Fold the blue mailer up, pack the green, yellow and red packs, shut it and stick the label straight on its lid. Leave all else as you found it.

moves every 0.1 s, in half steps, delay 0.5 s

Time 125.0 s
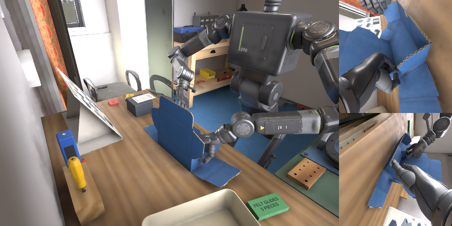C530 R503619445437573473547508412000t564595580i523580604m504584612r487579606l469568591e512574555 L525630381466587464574501433000t518462606i519448607m507455563r490457556l478458551e630568364

R481516486526500472500
R483518485526500472500i501503502
R483518487526500474500i502502502
R485520487526500474500
R487520489524500474500i502502502 Lt505478484
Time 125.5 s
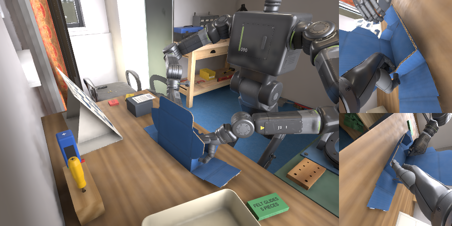C530 R498620442457590488550512414000t564595580i522579604m504584612r487579606l469568591e504567544 L525630381466587464574501433000t518462606i519448607m507455563r490457556l478458551e630568364

R491522493520500478500
R496518496515498487500
hold
Ri500501501
Ri500500501
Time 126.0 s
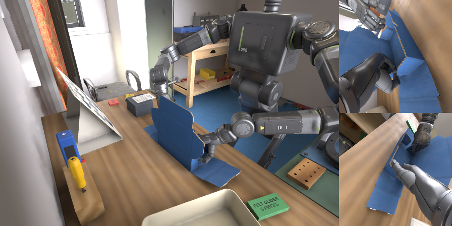C530 R495623439479598505553515416000t564595580i523580605m504584612r487579606l469568591e501565529 L525630381466587464574501433000t518462606i519448607m507455563r490457556l478458551e630568364

Ri499500501
Rr499502502 Le505514508
Le510532517
Le512544525
Ri500499500 Le513548529
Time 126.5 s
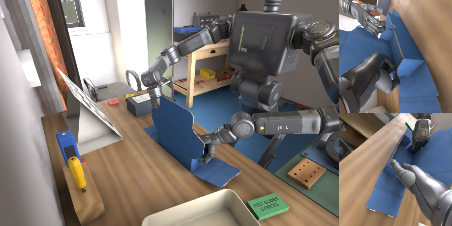C530 R493624437493599514556515418000t564595580i524581606m504584612r487577605l469568591e502565521 L525630380466587464574501433000t518462606i519448607m507455563r490457556l478458551e630568364

Le513548531
Le511548535
Le509548537
Ri500501500r499502501 Le506548542
Le505540536
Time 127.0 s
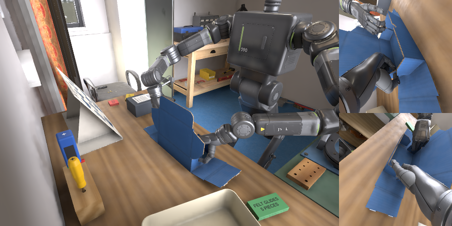C530 R493624437493599514556515418000t564595580i523581606m504584612r487577606l469568591e502565522 L525630380466587464574501433000t518462606i519448607m507455563r490457556l478458551e632573367

Ri500501500
hold
Rr499502502
hold
hold
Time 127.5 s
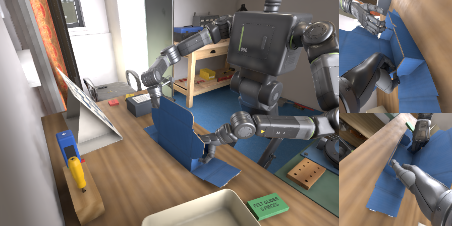C530 R494624437493599514556515418000t564595580i523580605m504584612r487578606l469568591e502565522 L525630380466587464574501433000t518462606i519448607m507455563r490457556l478458551e634584375

R498518502i501500500 L502512498t502489494i502511494
R498520502r499502501 L500506498t500499500i500501500
R500522504 L498502498t500501500i500499500
R500522504 L498496500t500502500i499498500
Rr499503501 L498466500t500502500
